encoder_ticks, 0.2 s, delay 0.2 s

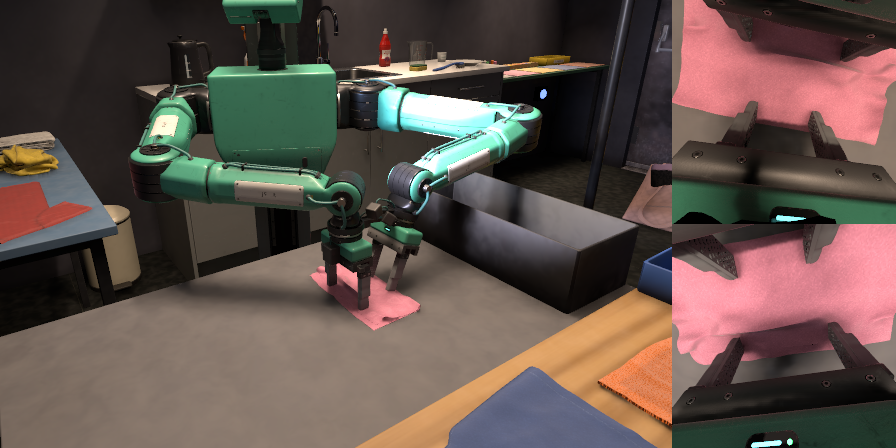R joints 84 -1 -91 75 84 -87 -42, 579 133 14, -1 1 -100, 89 46 0, 100. L joints 85 57 -96 116 83 -62 -3, 541 209 16, 16 -31 -94, -88 -47 0, 60. Torso joints 450. Base. Camera 1437 32 534, -91 9 -40, 10 99 -2
3000,2039,1008,2899,3009,1064,1573,100,3010,2702,961,3373,2998,1343,2018,60,450,0,0,2048

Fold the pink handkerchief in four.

2999,2043,1008,2900,3010,1063,1563,100,3009,2701,960,3372,2996,1344,2018,60,450,0,0,2048
